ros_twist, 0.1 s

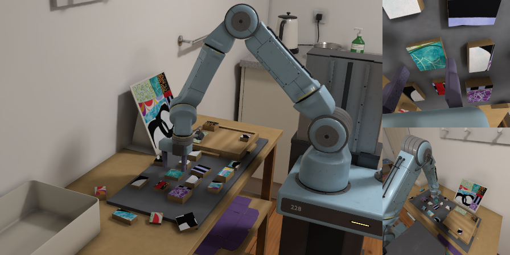R 159 -433 53, 0 1 -100, -1 100 1, 57. Camera 1424 166 757, -85 -38 -37, -42 91 3

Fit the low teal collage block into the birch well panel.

twist: {linear: {x: -0.004, y: -0.002, z: -0.056}, angular: {x: 0.00, y: 0.00, z: 0.00}}
gripper: {position: 0.057}
